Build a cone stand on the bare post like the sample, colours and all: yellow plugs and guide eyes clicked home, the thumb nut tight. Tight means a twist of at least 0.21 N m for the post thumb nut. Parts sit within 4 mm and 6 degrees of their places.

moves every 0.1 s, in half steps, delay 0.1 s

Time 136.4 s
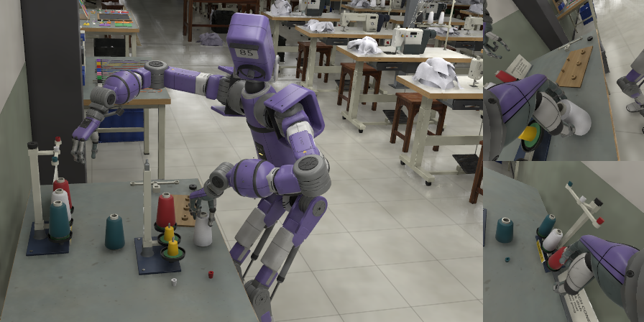C521 R376684720500600500447500415042t515518624i523575626m507575625r490540566e427627804 L482715674500600500568500426049t515487625i524423625m507422626r490460566e558649619

Lt500496500i500505500m500501500
Lt500501500i500502500
Lt501492499i500503499m500504499
Lt501484498i499507499m499509498r500500497
Lt502477496i499510498m499511497
Lr500500497
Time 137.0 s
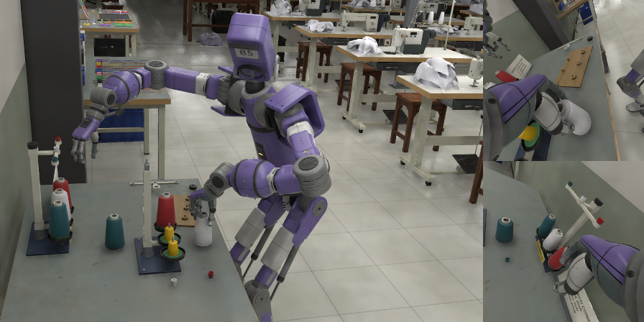C521 R376684720500600500447500415042t515518624i523575626m507575625r490540566e427627804 L482715673500600500568500426044t515484624i524425625m506425625r490460563e558649619

Lt501478496i499512498m500512497r500500497
R501500497t500498500i500503500m500503500 L500496500
R503500484t500492500i500508500m500508500 L499484498r500500497
R505500465t500487500i500513500m500513500 L499472496t501477495r500499497
R512506437t500488500i500512500m500512500 L497464491500490500500e509478497
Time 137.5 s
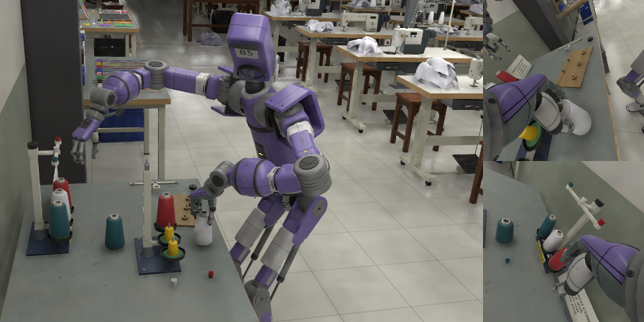C521 R377684717501600500447500415056t515511625i524583626m507583625r490540566e426627801 L481713673500600500568500426043t515484624i524426625m506425625r490459559e559648619

R520514412i500507500 L497460484500478500500
R532526402 L495456474500468500500r500499498
R539538400e487504420 L493452468500462500500
R546544408 L492454465500462500500
R552546412 L489452463500460500500
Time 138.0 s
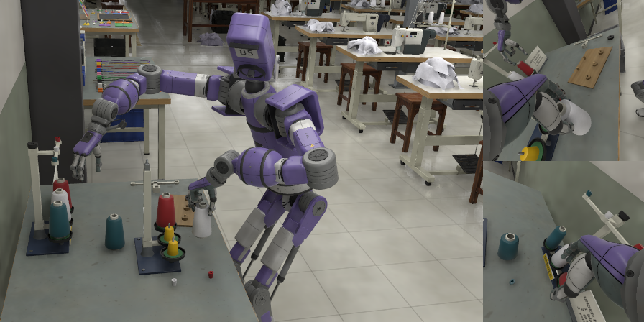C521 R387692691501600501447501415071t515504624i524590626m507590625r490540566e422628783 L480700666500600500587500450043t514484624i524426625m506425625r490458556e565642619

R558546416 L488454464500460500500
R560538416e502512427 L486454465500460500500
R563534413500502500500 L484452465498460501500
R557526419 L485452469500462500500
R544520438 L484452472500462500500
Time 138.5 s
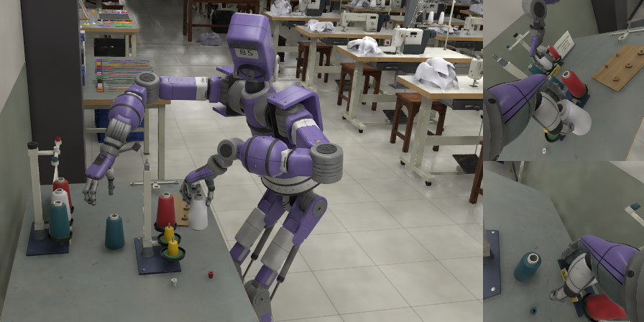C521 R401701670501600501446501416071t515504624i524590626m507590625r490540566e423632763 L476688657500600500599500483043t514484624i524426625m506425626r490458556e567638619

R531514460 L480450473500460500500
R514506480 L478450474498460501500
L478448474498460501500
L479450476500460500500
L476450479500460500500e461484492
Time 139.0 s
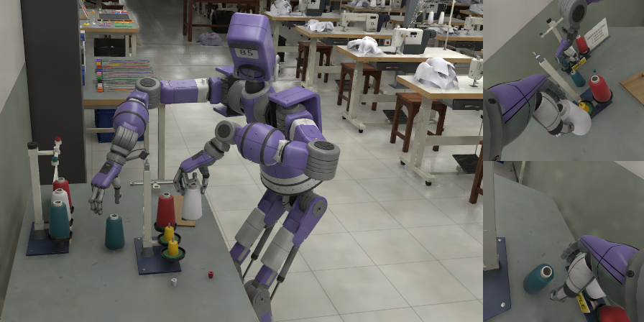C521 R404703666501600501446501416071t515504624i524590626m507590625r490540566e425633758 L471677651500600500599500516043t514484624i524426625m506425625r490458556e561636618

L474450481500460500500e450478496
L471452483500460500500
L466458488500462500500
L465472495497464499500
L467498509497464499500
